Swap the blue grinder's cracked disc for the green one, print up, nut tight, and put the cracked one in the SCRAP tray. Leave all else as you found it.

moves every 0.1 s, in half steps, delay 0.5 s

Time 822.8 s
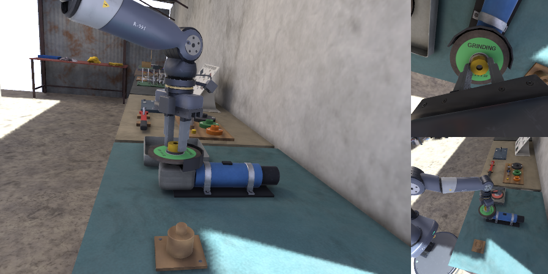C516 R483558409500600499562499421034e423473357

R501498498503602499500
R499498497503584499500
R499498497503568499500
R499498497503562499500
R499498497503560499500
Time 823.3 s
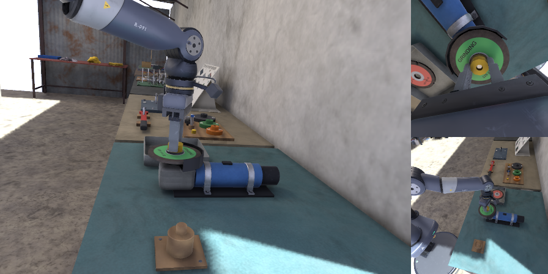C516 R483558409500600499469499405034e423473357

R499498497501560498500
R499498497501560498500
R499498497501560498500
R499498497501558498500
R499498497500488500500
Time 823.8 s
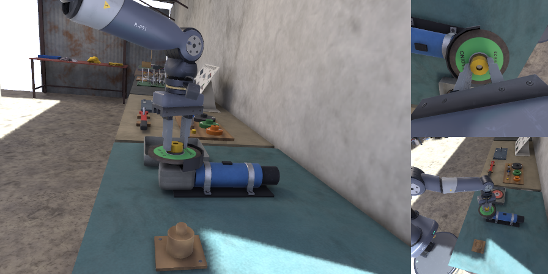C516 R484558409500600500416499445034e423473357

hold
R498498499
hold
hold
R498498499501500498511
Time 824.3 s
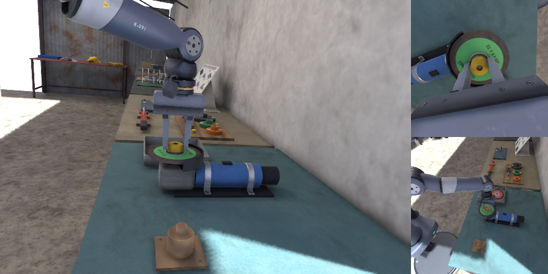C516 R484558409500600500403500476036e423473357

hold
hold
hold
R499496497500500500514
R499490497
R499480497
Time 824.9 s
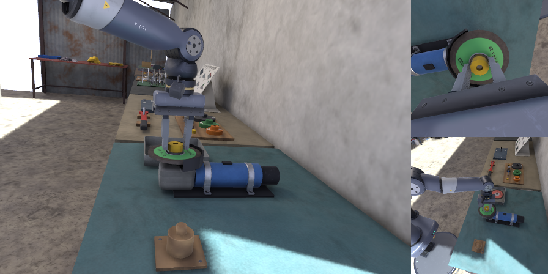C516 R483558409500600500405500470046e423473357

R499460497
R499440497
R497426497
R497424497
R499440497
